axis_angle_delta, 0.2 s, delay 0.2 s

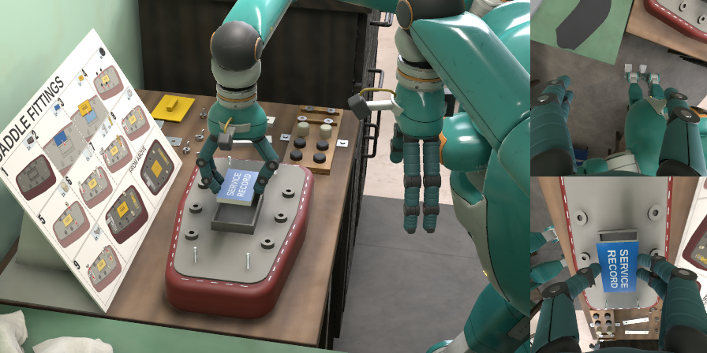R 504 -3 129, -1 1 -100, 97 -23 -1, 49, tips 0 -33 145, 12 33 147, -12 33 146. L 301 250 291, 0 0 -100, 0 -100 0, 126, tips 0 75 145, 12 -74 147, -12 -74 147. Base. Camera 543 1144 912, -6 -83 -56, -100 6 1

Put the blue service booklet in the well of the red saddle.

right position: 0.1 0.1 -0.9; rotation: 0.11 -0.08 0.99 0.5; gripper: 3.4; thumb: 0.0 1.0 -0.2; index: 0.0 -0.9 -0.1; middle: 0.0 -0.9 -0.1
left position: 0.0 0.0 0.0
base: 0.0 0.0 0.0
